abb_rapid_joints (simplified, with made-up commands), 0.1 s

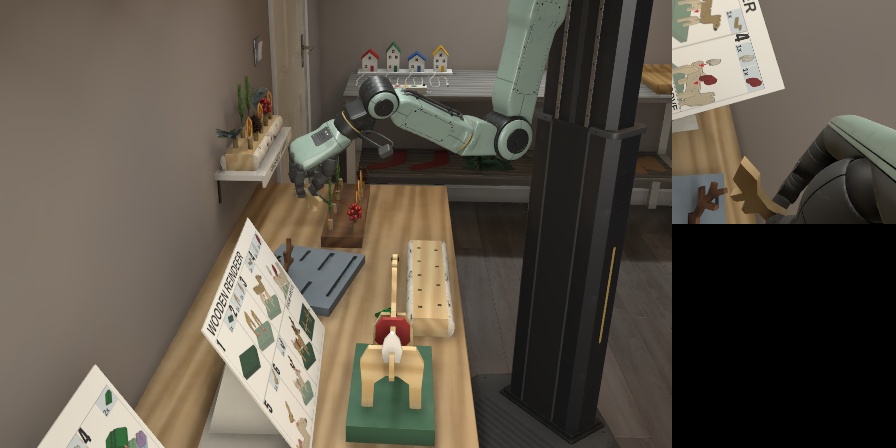R joints 8 4 114 -21 -76 -13, 582 -160 270, -2 -46 -89, 99 -13 4, 0, tips 19 43 148, 22 66 151, 8 54 76, -13 52 67. Torso joints 822. Base. Camera 1293 1110 834, -48 -78 -41, -85 53 -2
MoveAbsJ [8.4,4.1,113.5,-21.2,-75.6,-12.6], v10, fine, tool0;
g_MoveTo 0.0;
Set_thumb [18.9,43.0,148.1];
Set_index [21.9,65.8,150.6];
Set_middle [8.2,54.0,76.0];
Set_ring [-13.4,52.1,67.2];
Set_torso [822.0];
Set_base [0.0,0.0,0.0];

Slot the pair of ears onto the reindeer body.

MoveAbsJ [3.9,3.4,117.0,-17.7,-76.8,-17.5], v400, fine, tool0;
Set_thumb [20.4,52.0,145.4];
Set_index [24.0,55.9,146.3];
Set_middle [8.2,53.1,76.4];
Set_ring [-13.4,52.2,67.2];
Set_base [0.1,0.0,0.0];
